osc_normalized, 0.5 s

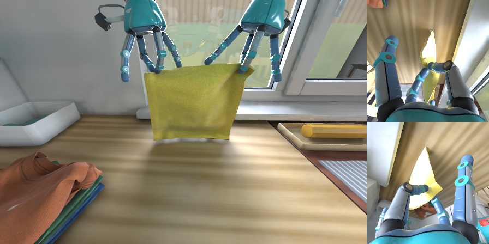R 494 -136 227, -2 20 -98, -97 23 6, 0, tips 0 -8 120, 81 0 120, 0 6 119, -81 0 120. L 503 67 225, -2 -13 -99, 72 68 -10, 1, tips 0 8 120, 75 0 122, 0 -6 119, -75 0 121. Base. Head 0 30. Camera 168 0 275, 87 0 -50, 0 -100 0

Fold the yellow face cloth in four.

[-0.231, 0.007, -0.080, -0.016, 0.056, 0.005, 1.00, 0.000, 0.000, 0.000, 0.000, 0.000, 0.000, 0.000, 0.000, 0.000, 0.000, 0.000, 0.000, -0.231, 0.006, -0.079, 0.006, 0.034, 0.002, 1.00, 0.000, 0.000, 0.000, 0.000, 0.000, 0.000, 0.000, 0.000, 0.000, 0.000, 0.000, 0.000, 0.000, 0.000, 0.000, 0.000, 0.000]
